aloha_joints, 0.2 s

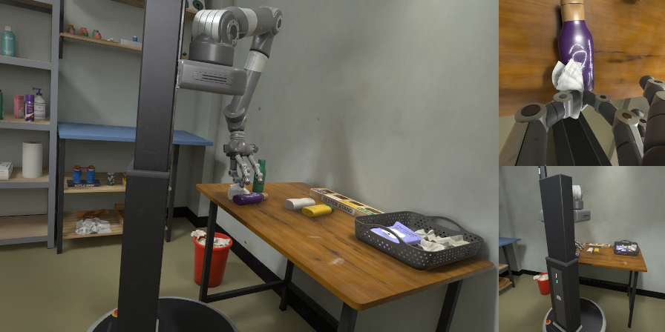R joints -51 65 10 129 96 -31 48, 241 184 837, 13 -34 -93, 34 -87 36, 0, tips 0 -13 175, 30 95 176, 0 9 178, -30 95 176. Torso joints 969. Base. Camera -46 -1096 1162, 23 95 -19, 97 -21 13
[-0.886, 1.141, 0.175, 2.253, 1.669, -0.537, 0.836, 0.00, 0.000, -0.013, 0.175, 0.030, 0.095, 0.176, 0.000, 0.009, 0.178, -0.030, 0.095, 0.176, 0.969, 0.000, 0.000, 0.000]

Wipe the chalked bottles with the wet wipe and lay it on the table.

[-0.878, 1.157, 0.161, 2.254, 1.609, -0.526, 0.874, 0.00, 0.000, 0.005, 0.167, 0.030, 0.095, 0.176, 0.000, -0.020, 0.162, -0.030, 0.095, 0.176, 0.969, 0.000, 0.000, 0.000]
